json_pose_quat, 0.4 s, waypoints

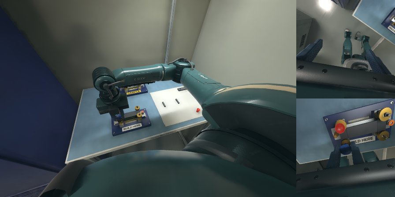R 385 -80 93, 0 -1 -100, -29 -96 1, 26. L 300 217 336, 0 0 -100, 0 -100 0, 110. Base. Head -34 46. Camera 96 -46 478, 58 -40 -71, -57 -82 0
{"right": {"position": [0.385, -0.080, 0.093], "rotation": [0.004, 0.989, -0.148, 0.001], "gripper": 0.026}, "left": {"position": [0.300, 0.217, 0.336], "rotation": [0.000, 1.000, 0.001, 0.000], "gripper": 0.110}, "base": [0.000, 0.000, 0.000], "head": [-0.601, 0.795]}

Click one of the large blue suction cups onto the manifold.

{"right": {"position": [0.385, -0.080, 0.085], "rotation": [-0.001, 0.988, -0.152, -0.001], "gripper": 0.000}, "left": {"position": [0.300, 0.217, 0.337]}, "head": [-0.599, 0.794]}
